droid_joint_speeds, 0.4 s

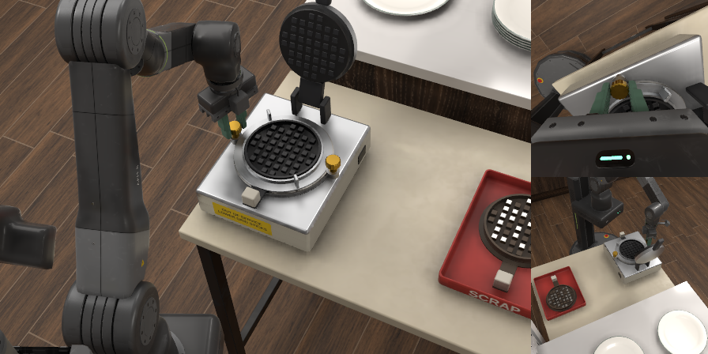R joints 8 41 86 0 53 127, 551 -130 883, 0 0 -100, 71 -70 0, 29. Torso joints 423. Base. Camera -493 -367 2047, 61 11 -78, 6 -99 -9

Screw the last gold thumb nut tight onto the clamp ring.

[0.00, 0.00, 0.00, 0.00, 0.00, 1.59, 0.62, 0.000, 0.000, 0.000, 0.000]
